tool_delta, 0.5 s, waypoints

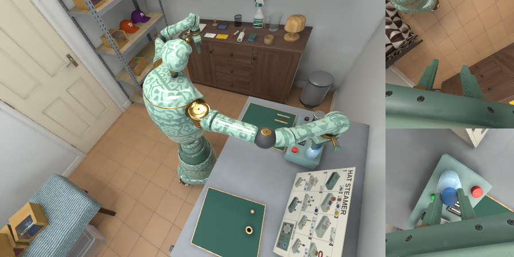R 459 906 431, 0 100 0, -97 0 -25, 28. L -110 779 1231, -1 100 0, -23 0 97, 42. Base. Camera 1072, -16 81 56, 98 19 0

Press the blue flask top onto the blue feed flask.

R500500517500500500492 L500500501 B500500500
